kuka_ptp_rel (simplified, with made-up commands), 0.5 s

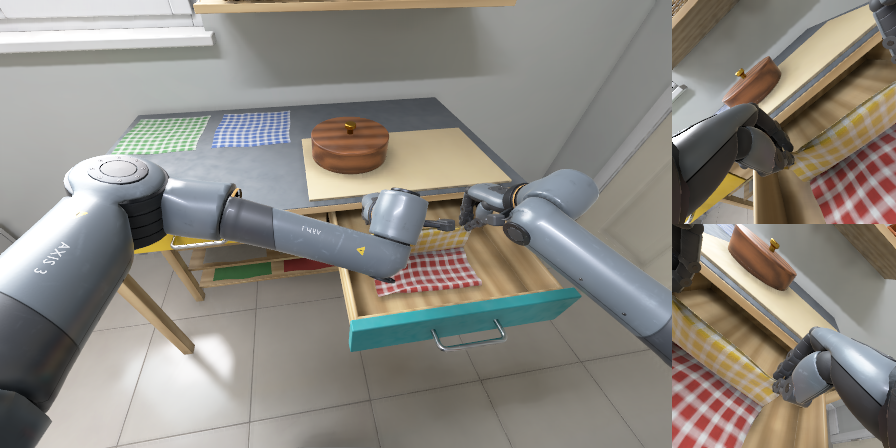R joints 11 64 -14 119 47 -58 27, 590 -306 771, 16 4 -99, 96 21 16, 0, tips 17 33 123, 23 47 124, 6 44 123, -14 43 57. L joints 86 28 -91 105 37 -84 110, 563 -100 771, 17 1 -98, -98 -8 -17, 0, tips 17 -38 124, 24 -54 123, 6 -50 126, -14 -43 56. Torso joints 462. Base. Head 0 45. Camera 132 0 1219, 71 0 -71, 0 -100 0

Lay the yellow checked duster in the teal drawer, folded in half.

R: PTP_REL {A1 -6.72, A2 0.50, A3 1.86, A4 3.24, A5 -1.99, A6 1.90, A7 0.70}
L: PTP_REL {A1 -2.15, A2 -1.37, A3 -1.41, A4 2.05, A5 -1.96, A6 -1.84, A7 2.91}
